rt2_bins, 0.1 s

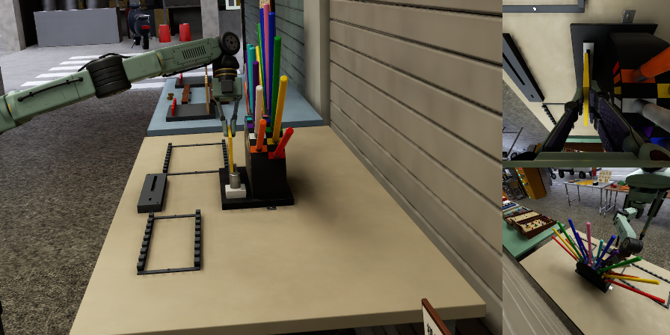R 877 59 952, -2 -39 -92, 100 -2 -1, 7. Base. Camera 807 -1559 1351, 7 95 -30, 99 -9 -4

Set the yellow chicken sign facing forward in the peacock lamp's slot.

0 128 128 125 128 128 128 255 128 128 128
